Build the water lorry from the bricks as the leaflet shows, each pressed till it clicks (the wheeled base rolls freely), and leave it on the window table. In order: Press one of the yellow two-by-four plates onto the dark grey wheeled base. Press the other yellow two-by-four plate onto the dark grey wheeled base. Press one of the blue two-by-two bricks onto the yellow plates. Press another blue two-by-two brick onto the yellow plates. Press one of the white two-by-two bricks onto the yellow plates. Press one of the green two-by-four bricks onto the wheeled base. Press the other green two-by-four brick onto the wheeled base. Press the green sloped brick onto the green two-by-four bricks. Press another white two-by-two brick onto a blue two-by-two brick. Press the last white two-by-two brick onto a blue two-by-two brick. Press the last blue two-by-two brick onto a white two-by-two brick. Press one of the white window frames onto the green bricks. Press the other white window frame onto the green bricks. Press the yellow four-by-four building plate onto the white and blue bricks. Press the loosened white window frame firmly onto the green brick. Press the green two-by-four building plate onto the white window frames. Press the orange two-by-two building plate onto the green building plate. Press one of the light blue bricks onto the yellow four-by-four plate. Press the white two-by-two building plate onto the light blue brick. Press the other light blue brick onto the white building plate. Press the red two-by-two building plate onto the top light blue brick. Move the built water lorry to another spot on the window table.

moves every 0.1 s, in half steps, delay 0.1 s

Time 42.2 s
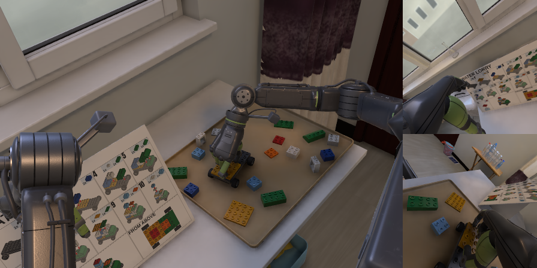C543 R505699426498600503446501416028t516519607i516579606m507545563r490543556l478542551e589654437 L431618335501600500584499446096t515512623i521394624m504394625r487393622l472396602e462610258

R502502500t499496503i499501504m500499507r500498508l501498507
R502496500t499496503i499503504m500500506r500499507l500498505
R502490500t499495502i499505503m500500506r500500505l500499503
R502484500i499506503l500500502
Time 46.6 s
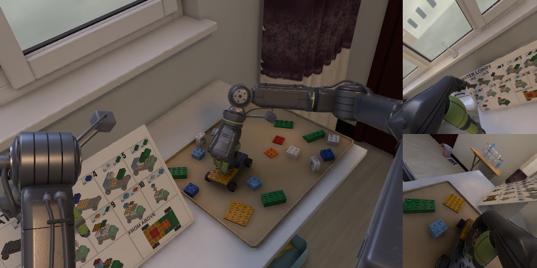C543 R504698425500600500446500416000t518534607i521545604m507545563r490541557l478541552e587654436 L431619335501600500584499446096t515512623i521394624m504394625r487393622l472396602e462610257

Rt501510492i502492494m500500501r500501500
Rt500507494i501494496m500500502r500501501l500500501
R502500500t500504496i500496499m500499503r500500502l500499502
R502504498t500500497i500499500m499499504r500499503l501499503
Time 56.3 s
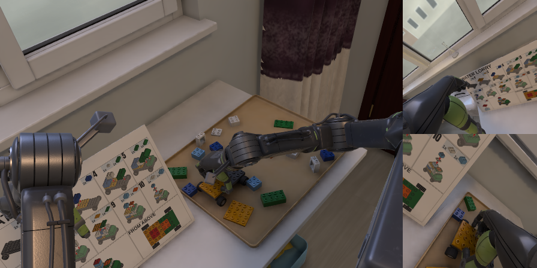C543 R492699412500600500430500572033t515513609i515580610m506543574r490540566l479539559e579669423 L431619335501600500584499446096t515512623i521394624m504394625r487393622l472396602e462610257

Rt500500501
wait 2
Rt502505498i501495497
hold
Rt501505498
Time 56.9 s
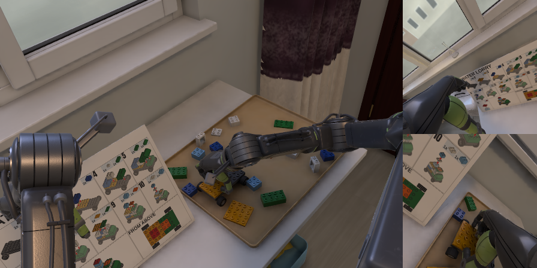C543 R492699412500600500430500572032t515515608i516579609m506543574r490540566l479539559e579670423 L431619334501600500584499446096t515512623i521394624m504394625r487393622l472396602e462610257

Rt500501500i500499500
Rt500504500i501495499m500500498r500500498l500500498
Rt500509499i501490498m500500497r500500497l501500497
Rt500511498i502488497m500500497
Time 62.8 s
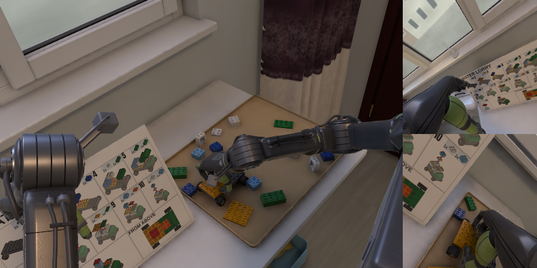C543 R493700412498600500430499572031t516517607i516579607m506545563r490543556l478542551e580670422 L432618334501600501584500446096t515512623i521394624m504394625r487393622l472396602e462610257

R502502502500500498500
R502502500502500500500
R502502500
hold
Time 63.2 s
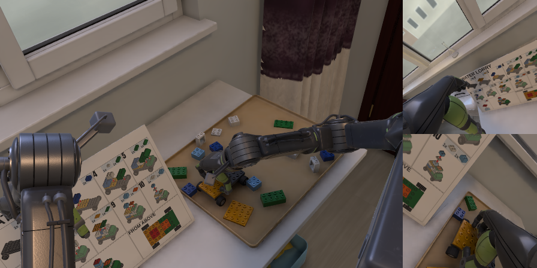C543 R492700412500600500431500572031t516515608i516578608m506545563r490543556l478542551e579670422 L431619335501600500584499446096t515512623i521394624m504394625r487393622l472396602e462610257

hold
hold
hold
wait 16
R504500500
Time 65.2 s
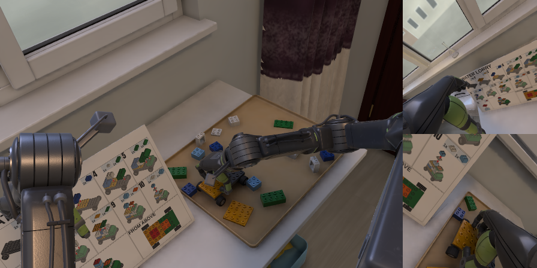C543 R492700412500600500430500572031t516516608i516578608m506545563r490543556l478542551e579670422 L431619335501600500584499446096t515512623i521394624m504394625r487393622l472396602e462610257

R504496502i502489497
R507496507500498500500t501511498i502490497
R512496515500496500500t501510498
R519496524500492500500i501490497
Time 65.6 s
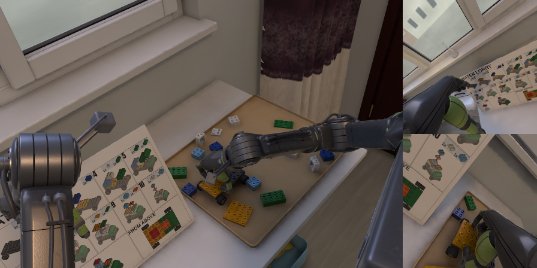C543 R493700413500600500430500571031t516516608i516578608m506545563r490543556l478542551e580670423 L431619335501600500584499446096t515512623i521394624m504394625r487393622l472396602e462610257

R526496535500488502500
R529498541498484502500i501491497
R529498543500482500500t500510498e550474531
R529498541500482500500
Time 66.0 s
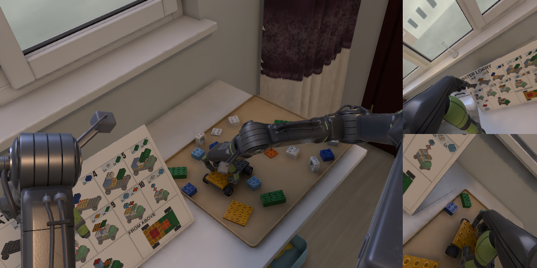C543 R498699421500600500423500564031t516516608i516578608m506545563r490543556l478542551e588667427 L431619335501600500584499446096t515512623i521394624m504394625r487393622l472396602e462610257

R526498535500486500500t500509498
R519498528500490500500
R514498519
R507500509
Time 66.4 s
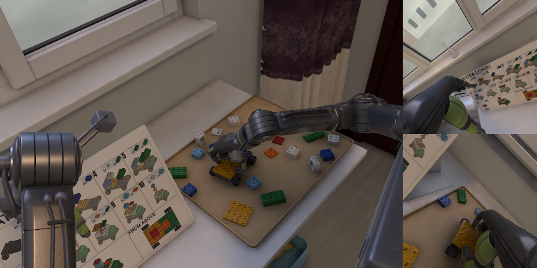C543 R503699429500600500417500556031t516516608i516578608m506545563r490543556l478542551e597662432 L431618335501600500584499446096t515512623i521394624m504394625r487393622l472396602e462610257

hold
R502500500
hold
hold
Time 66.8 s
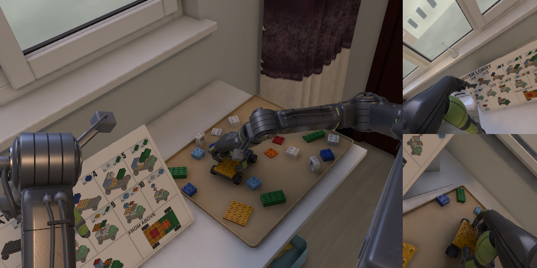C543 R504699430500600500417500556031t516516608i516578608m506545563r490543556l478542551e598661433 L431619335501600500584499446096t515512623i521394624m504394625r487393622l472396602e462610257

R502500498
hold
Rt500509498
hold
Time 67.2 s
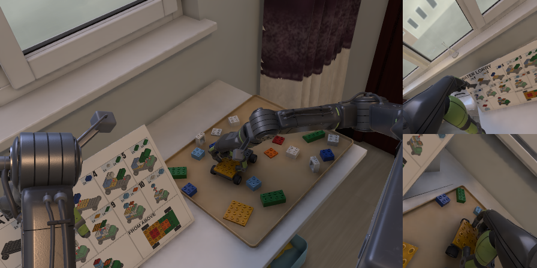C543 R504699429500600500417500556031t516516608i516578608m506545563r490543556l478542551e598662433 L431619335501600500584499446096t515512623i521394624m504394625r487393622l472396602e462610257

hold
hold
hold
hold
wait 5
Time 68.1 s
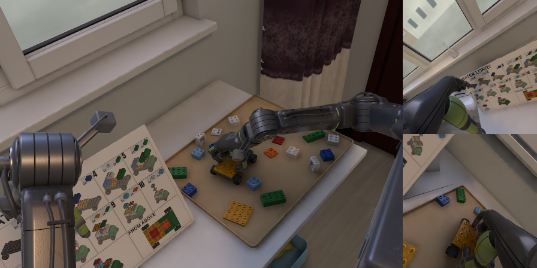C543 R504700429500600500417500556031t516516608i516578608m506545563r490543556l478542551e598662433 L431619335501600500584499446096t515512623i521394624m504394625r487393622l472396602e462610257

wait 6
Rt499509498
hold
hold
hold
Rt501509498
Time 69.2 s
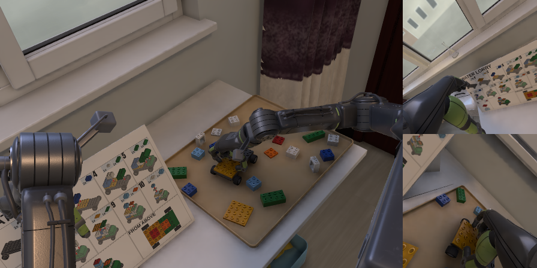C543 R504700429500600500417500556030t515517608i516578608m506545563r490543556l478542551e598662432 L431619335501600500584499446096t515512623i521394624m504394625r487393622l472396602e462610257

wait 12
Rt501505499i501494499
Rt500501500i500499500
Rt499498502i499502503
Rt499497504i499503505
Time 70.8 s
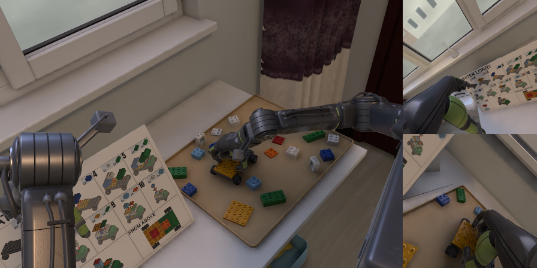C543 R504700429500600500417500556030t515516608i516578608m506545563r490543556l478542551e598662433 L431619335501600500584499446096t515512623i521394624m504394625r487393622l472396602e462610257

hold
hold
Rt500498502
Ri500503502
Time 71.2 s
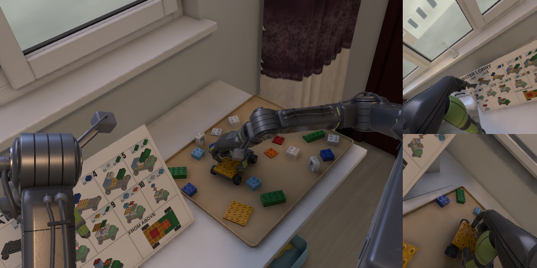C543 R504699429500600501417500556032t514515611i515578612m506545563r490543556l478542551e598661433 L431618334501600500584500446096t515512623i521394624m504394625r487393622l472396602e462610257

R502504500i500504502
R502498500i500504501
R502490500t500497501i500505501
R502480500
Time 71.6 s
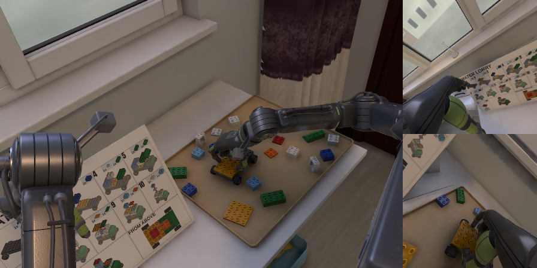C543 R504698429500600500417500556034t514514612i515581613m506545563r490543556l478542551e598661433 L431619335501600500584499446096t515512623i521394624m504394625r487393622l472396602e462610258

R502472500t500499499i499501500m500499503r500499502l500499501
R502470500i500499500m500499506r500496504l501497503
R502474500r500499505l501498505
R502484498m500500506r500499503
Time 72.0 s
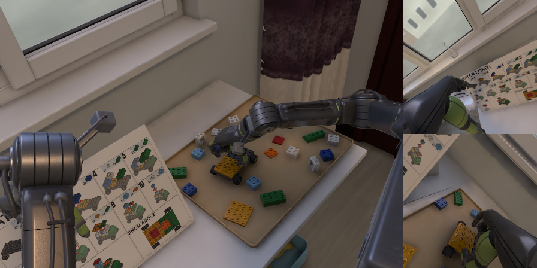C543 R504693429500600500417500556036t514512612i515583613m506544567r490541558l478540553e597660434 L431619335501600500584499446096t515512623i521394624m504394625r487393622l472396602e462610257

Rm500500506r500500506l500500502
R500498500t501499500m500499505l500500502
Rr500499505
Rt501499501r500500502
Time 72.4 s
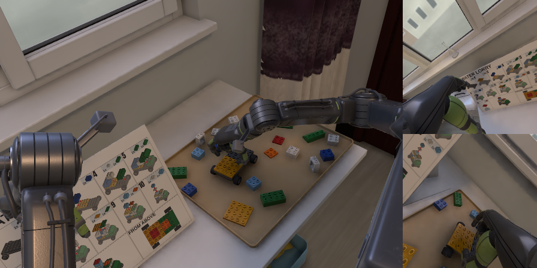C543 R504692429500600500417500556036t515512611i515582613m506544573r490540564l478539556e597659434 L431619335501600500584499446096t515512623i521394624m504394625r487393622l472396602e462610257

Rt501497505i501504506m499500509
Rt501489510i503513511m499510530
Rt501482511i505518511m499537547l500500501
Rt499481507i505515506m501560541l500500502
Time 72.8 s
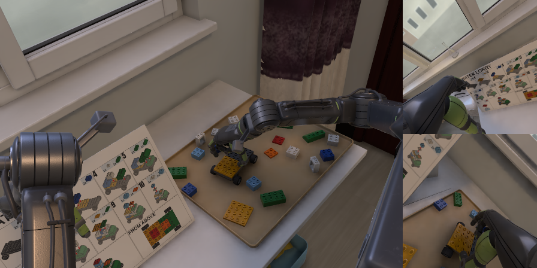C543 R504692429500600500417500556049t516505619i517592622m505546593r490540566l478539557e597659434 L431619335501600500584499446096t515512623i521394624m504394625r487393622l472396602e462610257

Rt500486502i505510501m501546523
Rt499494499i504504499m501529504
Rt500498499m500512499l501500501
Rm500508499
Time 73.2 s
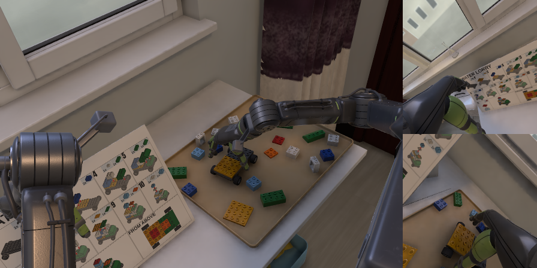C543 R504692429500600500417500556096t516488623i523603625m506600626r490540566l478539559e597659434 L431619335501600500584499446096t515512623i521394624m504394625r487393622l472396602e462610257

hold
hold
hold
hold
R499494510t499513502i500496500m500492501
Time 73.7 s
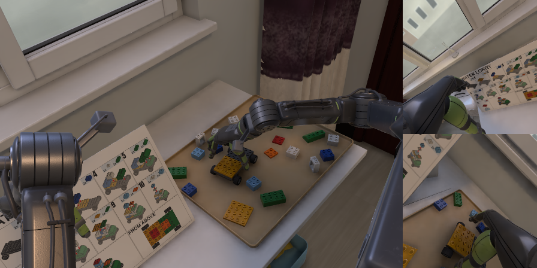C543 R504692429500600500417500556096t516488623i523601626m506606625r490540566l479539560e597659434 L431619335501600500584499446096t515512623i521394624m504394625r487393622l472396602e462610257

R494490523500504502500t499518502i500491500m500487501
R487492542500514502500t500517501m500488500
R480500559500524500500t500512500m500489499
R479504567500532500500t500512500i501494499m500489500
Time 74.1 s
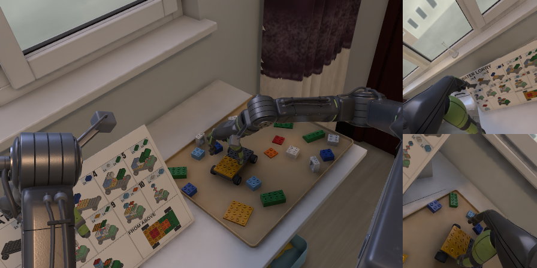C543 R502691435500600500420500560075t515504625i523592627m506595626r490540566l479539560e596659434 L431619335501600500584499446096t515512623i521394624m504394625r487393622l472396602e462610257

R479506567500534500500t500515500i500491499m500488500
R477510565500532500500i500490500m500488500
R481512561502528500500t500503500i500489500m500488500
R487514544502518500500t500502500i500488500m500495500
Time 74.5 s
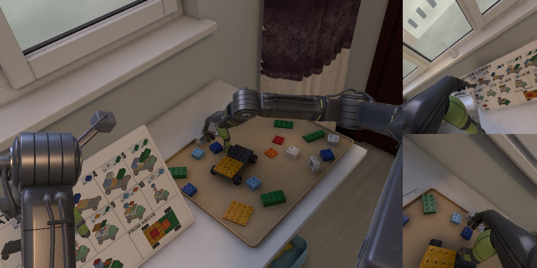C543 R497693450500600499437501577049t515519625i523584625m506581625r490540566l479539560e588659433 L431619335501600500584499446096t515512623i521394624m504394625r487393622l472396602e462610257

R493514525502508502500t500502500i500495500m500495500
R499508510i500495500m500497500e496496502
R502502502t500507499i500496499m500494499l500500499
R502498500500500500500t500500499i500499500m500499500l500499500
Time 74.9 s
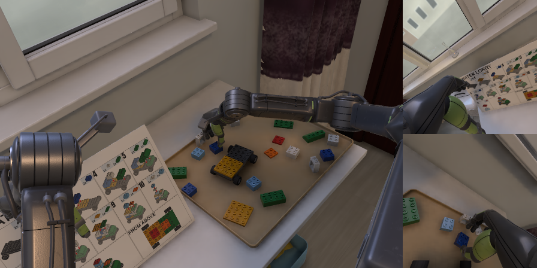C543 R494696456500600500444500583038t515521625i524575626m506574625r490540566l479539560e585659433 L431619335501600500584499446096t515512623i521394624m504394625r487393622l472396602e462610257

Rt500499500i500499500l500499500
Rm500501500l500500501
R502504500
R502514500
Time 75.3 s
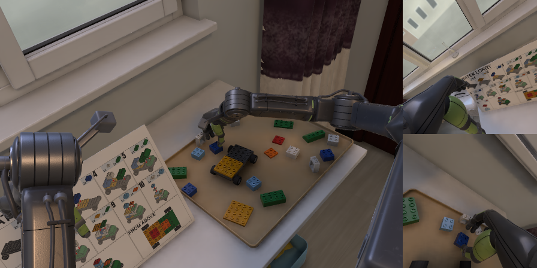C543 R494696456500600500444500583036t515522624i524572625m506572625r490540566l479538560e585659433 L431619335501600500584499446096t515512623i521394624m504394625r487393622l472396602e462610257

R502524498
R502530498
R502524498
R502514498
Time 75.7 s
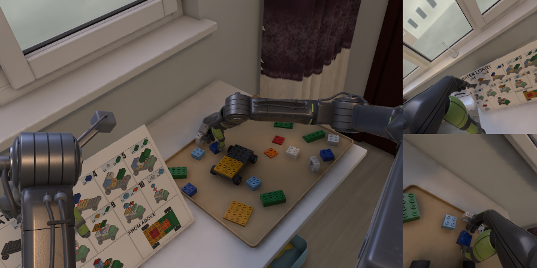C543 R494701456500600500444500583036t515521624i524572625m506572625r490540566l479539560e585661432 L431619335501600500584499446096t515512623i521394624m504394625r487393622l472396602e462610257

R504506500
hold
hold
hold
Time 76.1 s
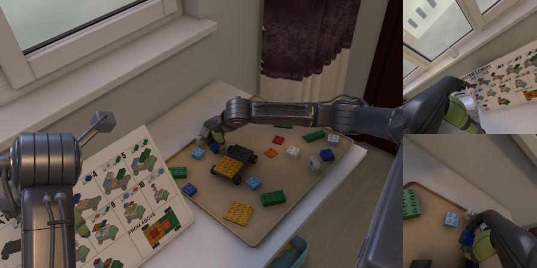C543 R495704456500600500444500583036t515521624i524572625m506572625r490540566l479539560e586662431 L431619335501600500584499446096t515512623i521394624m504394625r487393622l472396602e462610257

Rt500505500i500495500m500496500
hold
Rt500505500i500495500m500496500
Rt500499500i500499500m500496500
Rt501513497i499493498m500495498r500500499l500500499
Rt503527491i498487496m500489496r500500497l501500497
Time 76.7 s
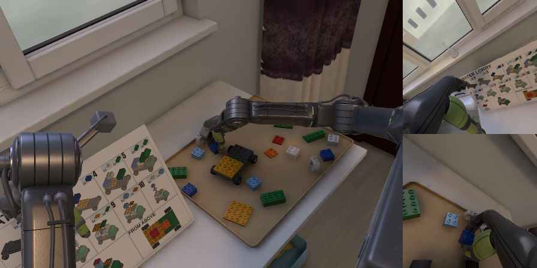C543 R495704456500600500444500583029t515524625i524568626m506568625r490540566l479539560e586662431 L431619335501600500584499446096t515512623i521394624m504394625r487393622l472396602e462610257

Rt504538485i498482494m500485493
Rt504536485r500500497
Ri498481494m499484493r500500497l501500497
Rt504535486
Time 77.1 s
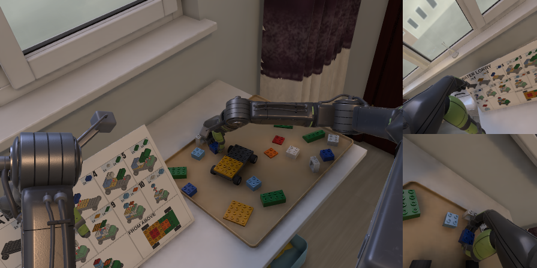C543 R495704456500600500444500583026t515527624i524567625m507567625r490540563l479539557e586662431 L431619335501600500584499446096t515512623i521394624m504394625r487393622l472396602e462610257

R500494500r500500497
R500488500r500500497l500500498
R502478496
R503468488500498500500r500501497l500500498
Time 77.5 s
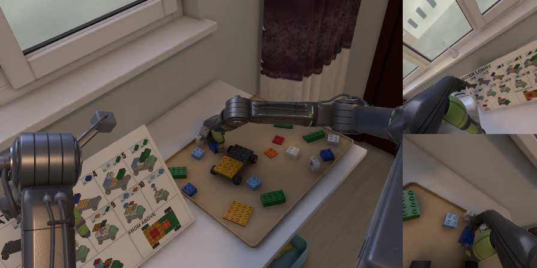C543 R494703457500600500444500583025t515527624i524567625m506567625r490540560l479539555e585661431 L431619335501600500584499446096t515512623i521394624m504394625r487393622l472396602e462610257

R505462469500490500500
R508458445500478500500
R510458426500470500500r499501499l500501499
R511464418500464500500
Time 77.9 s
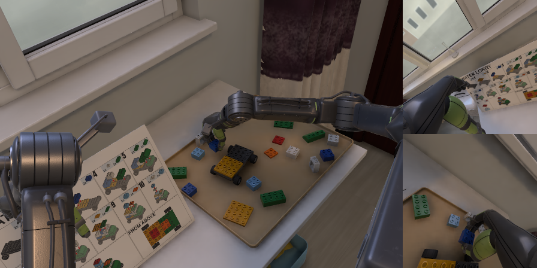C543 R495695450500600500437500578025t515527624i524567625m506567625r491541557l479539553e587660433 L431619335501600500584499446096t515512623i521394624m504394625r487393622l472396602e462610257

R509476419498464500500
R510488428498472500500r500501499l500501499
R508498445500482500500
R505510469
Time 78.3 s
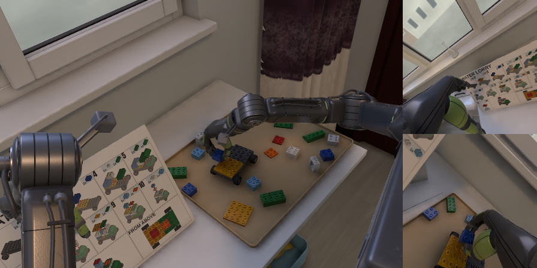C543 R497690433500600500420500560025t515527624i524567625m506567625r490542557l478540552e590660433 L431619335501600500584499446096t515512623i521394624m504394625r487393622l472396602e462610257

R501512490
R500506498498500500500
hold
hold
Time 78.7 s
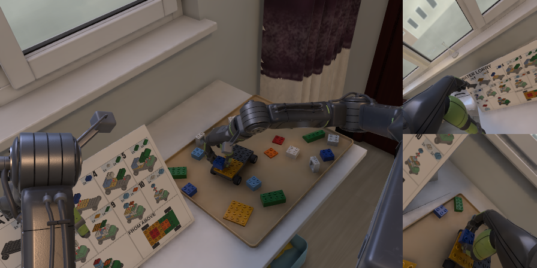C543 R497692429500600500418500557025t515527624i524567625m506567625r490542556l478541551e591661432 L431619335501600500584499446096t515512623i521394624m504394625r487393622l472396602e462610257

R504498498500502500500
R504500498500504500500e498496502
R502502498
R500504502
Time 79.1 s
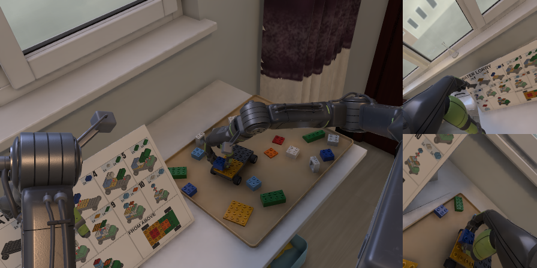C543 R498692428500600500419500558025t515527624i524567625m506567625r490542556l478541551e591661433 L431619335501600500584499446096t515512623i521394624m504394625r487393622l472396602e462610257

R502506502
R502504502500498500500
R502500500500492500500
R504500498500490500500
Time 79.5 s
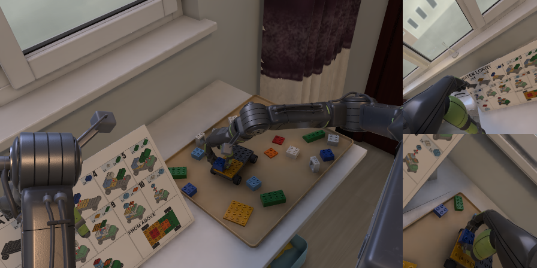C543 R498693429500600500419500558025t515527624i524567625m506567625r490542556l478541551e591661433 L431619335501600500584499446096t515512623i521394624m504394625r487393622l472396602e462610257

R502500498500506500500
R500502500500520500500
R500508500498512498500
R502518500498496496500
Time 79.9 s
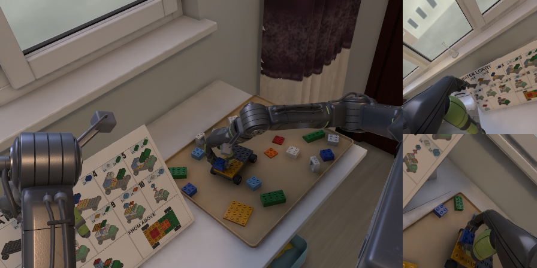C543 R497693429500600500420500561025t514527624i524567625m506567625r490542556l478541551e590661432 L431619335501600500584499446096t515512623i521394624m504394625r487393622l472396602e462610257

R502526502497492494500
R502530502495496494500
R504530502496498500500
R506530501498500504500
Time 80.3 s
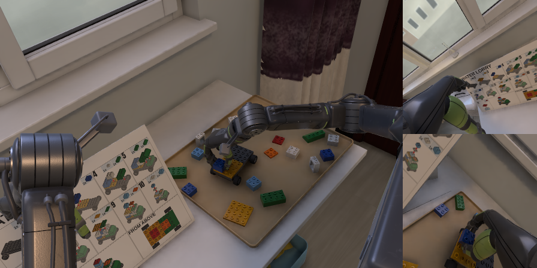C543 R497694428502600497419503558025t515526624i524566625m506566624r490542556l478541551e590661432 L431618334501600501584500446096t515512623i521394624m504394625r487393622l472396602e462610258

R506530501504500500500
R504528500509500493500
R504516500506500495500
R506504501498500502500
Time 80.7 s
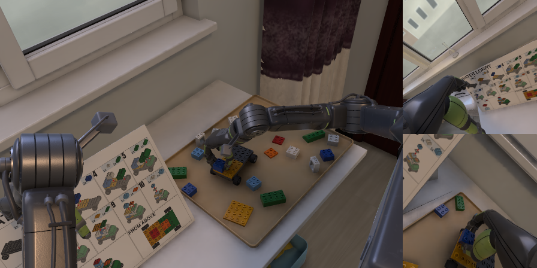C543 R497694428501600500419501558025t515526624i524566625m506567624r490542556l478541551e590662432 L431618334501600501584500446096t515512623i521394624m504394625r487393622l472396602e462610258

R506502503
R504502502
hold
hold
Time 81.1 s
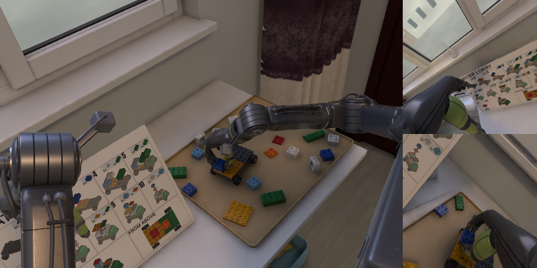C543 R497694429500600499419501558025t515526624i524566625m506567624r490542556l478541551e591662432 L431619335501600500584499446096t515512623i521394624m504394625r487393622l472396602e462610258

hold
hold
hold
R504500500t503528491i498486496m500488496r500501500l500501500
